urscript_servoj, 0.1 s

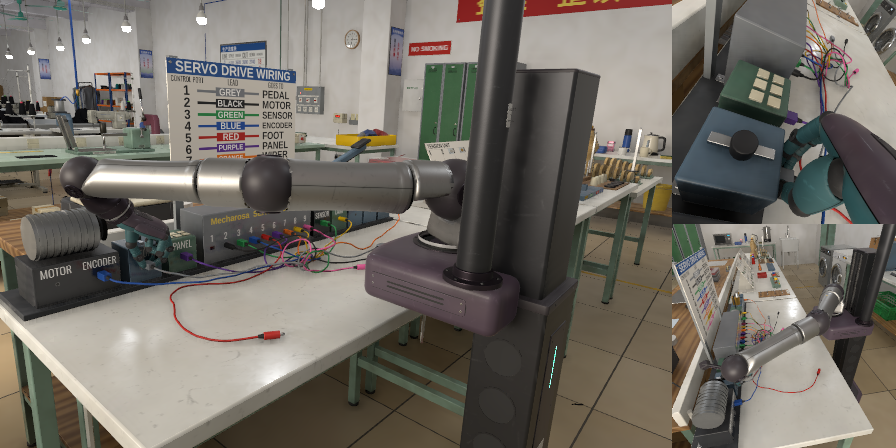R joints -57 88 -81 28 45 105 132, 585 345 61, 21 -6 -98, -21 -98 2, 9, tips 10 36 123, 22 58 125, 7 61 125, -10 43 56, -22 42 51. Torso joints 641. Base. Camera -340 811 403, 63 -74 -25, -75 -66 4
servoj([-1.0012, 1.5289, -1.4164, 0.4835, 0.7834, 1.8299, 2.3012])
rq_move(230)
set_thumb([0.010, 0.036, 0.123])
set_index([0.022, 0.058, 0.125])
set_middle([0.007, 0.061, 0.125])
set_ring([-0.010, 0.043, 0.056])
set_little([-0.022, 0.042, 0.051])
set_torso([0.641])
set_base([0.000, 0.000, 0.0000])

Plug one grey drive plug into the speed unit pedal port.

servoj([-1.0421, 1.5259, -1.4265, 0.5608, 0.7730, 1.7693, 2.2344])
rq_move(255)
set_thumb([0.019, 0.068, 0.108])
set_index([0.020, 0.042, 0.118])
set_middle([0.006, 0.045, 0.118])
set_little([-0.021, 0.042, 0.051])
set_base([0.000, 0.000, -0.0002])
